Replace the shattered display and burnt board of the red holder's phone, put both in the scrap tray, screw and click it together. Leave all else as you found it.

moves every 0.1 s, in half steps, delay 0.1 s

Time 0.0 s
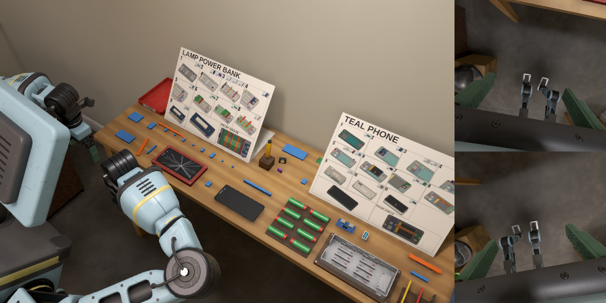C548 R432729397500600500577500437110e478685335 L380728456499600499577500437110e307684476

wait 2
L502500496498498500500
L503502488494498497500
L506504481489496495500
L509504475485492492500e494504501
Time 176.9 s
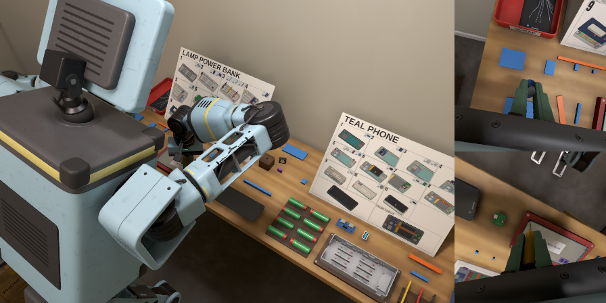C548 R462751459501600499400501492013e520664420 L401752525525591534581500441010e311698502

R500498500
R500494500502508500500
R500494500500548500500
R502498500500590500500
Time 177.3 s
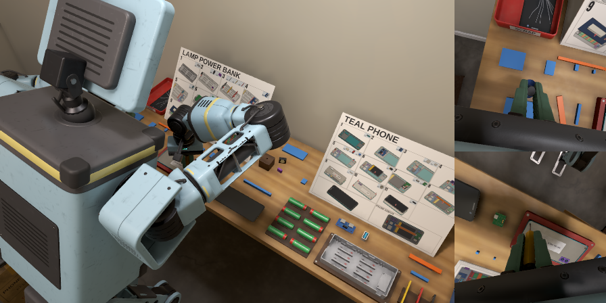C548 R462750459501600500400501506013e521664420 L401752525525591534581500441010e311698502

R502500500500610500500e500502498
R500500500500614500500
R500500500498616502500e500500500
R500502498498616502500
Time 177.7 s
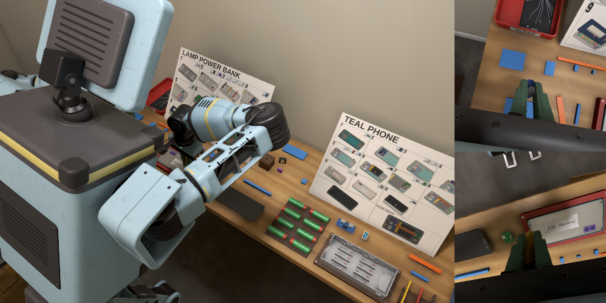C548 R462750459501600500438501578013e521664420 L401752525525591534581500441010e311698502

R500498500500616500500
R500498500500614500500e502504498
R500500498498614502500
R500500498498616502500e500502500
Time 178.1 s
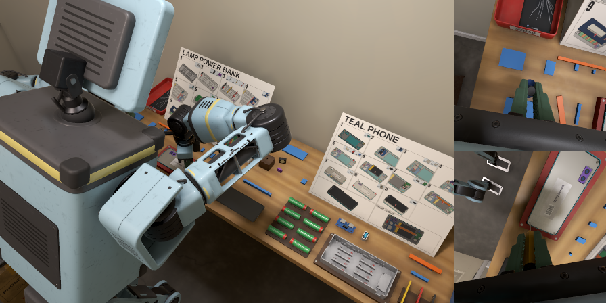C548 R462750459501600500507500600013e521665419 L401752525525591534581500441010e311698502

R500502500498616500500
R498500500498616500500
R498500500500616500500e502506498
R500500500500614500500
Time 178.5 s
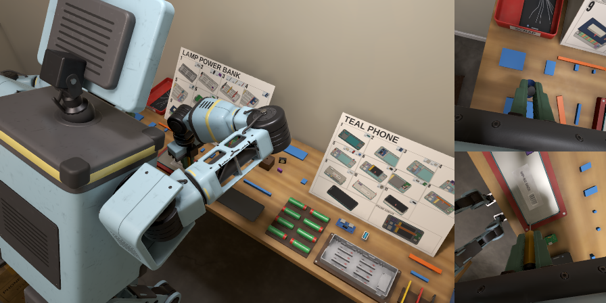C548 R462750459501600499581500559013e522666419 L401752525525591534581500441010e311698502

R500500500500614502500e500504498
R500500500500614502500
R500500500498616502500
R498502500498616502500e500506500
